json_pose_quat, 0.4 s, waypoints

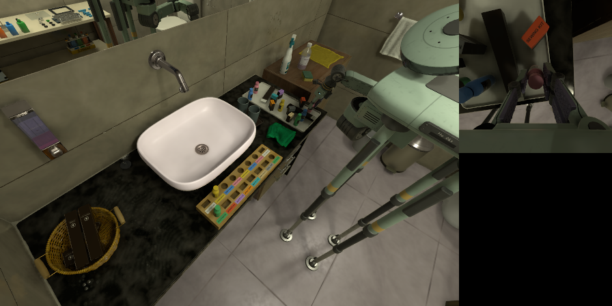R 535 -186 60, 21 1 -98, 4 -100 0, 27. Base. Camera 38 905 864, 46 -42 -78, -60 -80 7
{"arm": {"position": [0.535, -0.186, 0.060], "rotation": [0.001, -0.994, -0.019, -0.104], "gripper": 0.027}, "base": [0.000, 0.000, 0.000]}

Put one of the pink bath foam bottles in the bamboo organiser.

{"arm": {"position": [0.540, -0.167, 0.125], "gripper": 0.023}}
